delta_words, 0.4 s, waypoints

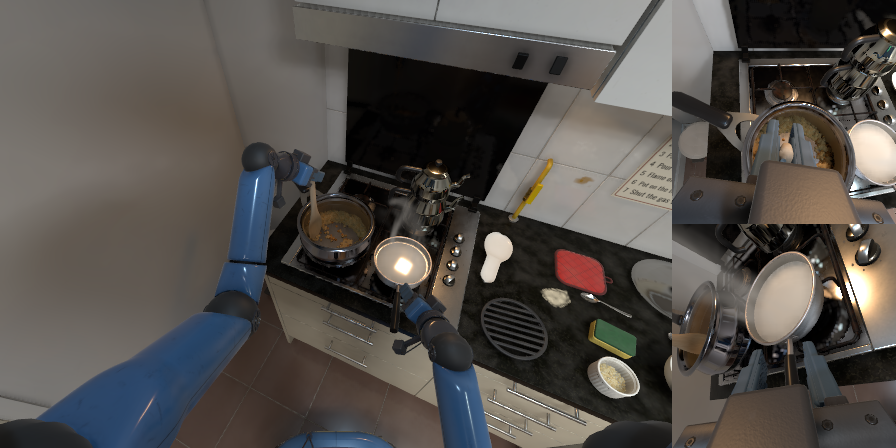R 197 711 355, -8 57 82, 76 56 -32, 42. L -54 545 636, 48 67 57, 77 0 -64, 14. Base. Head 0 50. Camera 911, 0 77 64, 100 0 0

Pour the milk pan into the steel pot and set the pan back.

R up 1 near 1 L up 1 tipnear 1 close 13 B500500500 E501500
